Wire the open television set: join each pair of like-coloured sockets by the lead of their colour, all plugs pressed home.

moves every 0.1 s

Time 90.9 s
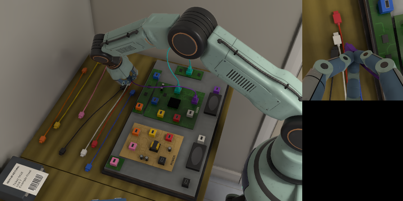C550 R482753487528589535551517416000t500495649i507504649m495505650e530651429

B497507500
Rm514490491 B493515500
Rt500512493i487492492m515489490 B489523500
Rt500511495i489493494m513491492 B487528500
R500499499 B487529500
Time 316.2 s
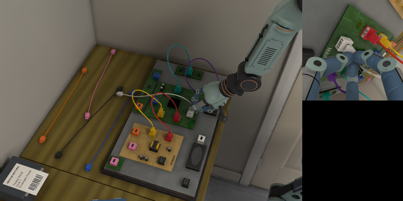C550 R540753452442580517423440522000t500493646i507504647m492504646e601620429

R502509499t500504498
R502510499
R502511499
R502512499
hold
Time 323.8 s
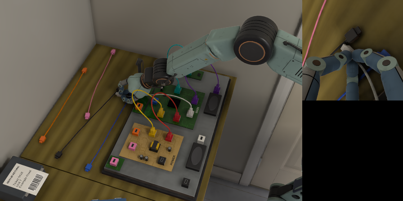C550 R476768481440575528573566480003t500490647i508502647m491505647e574664437

R500503500m505498500
Rm505498499
Rt500503498i495501498m503499498
R500501500t500507497i490498496m507496495
R500499500t500507497
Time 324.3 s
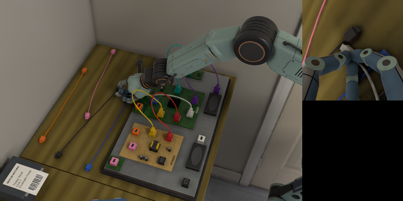C550 R476768481440575528573566480001t500491646i508501646m493503647e574664437

R500496499
R500492499
R500489499
R500486500
R500484500
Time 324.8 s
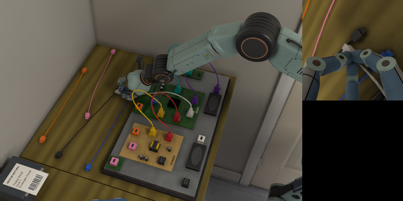C550 R476763481440575528573566480000t500492646i507502647m493503646e575661437

R500489500
hold
hold
hold
R500481500
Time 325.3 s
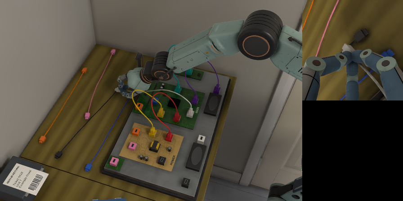C550 R476761481440575528573566480000t500492646i507502647m493503646e575659436

R500465499501501500500
R501473499
hold
R500500500
hold
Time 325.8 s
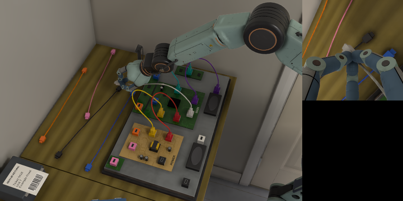C550 R476751481440575529573566480000t500492646i507502647m493503647e577652435

R500500500
hold
B491500500
B479500500
B471500500
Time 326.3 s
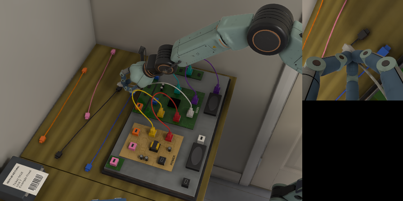C550 R480752479441575529573566480000t500492646i507502647m493503646e581652434

B475501500
hold
hold
hold
hold
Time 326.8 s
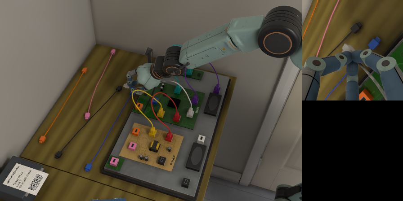C550 R485752478441575529573566480000t500492646i507502647m493503646e587652431

hold
hold
hold
R499499500501499499500
R502487498506493497500
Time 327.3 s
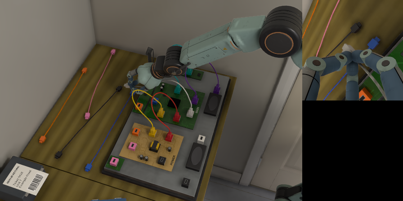C550 R485750477441575530574565482000t500492646i507502647m493503646e587652431

R505474496512486494500
R507464495517481492500
R508462493519480490500
R512464489520480489500
R517467485521479488500
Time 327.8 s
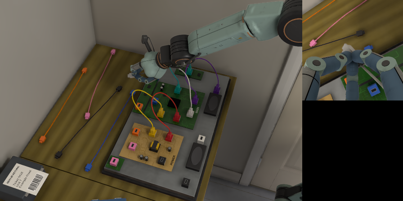C550 R490731473442574534581549531000t500492646i507502647m493503646e593638426

R522473482520479487500
R525479479519480487500
R527484476519479486500
R528487476519479486500
R528491476518479487500
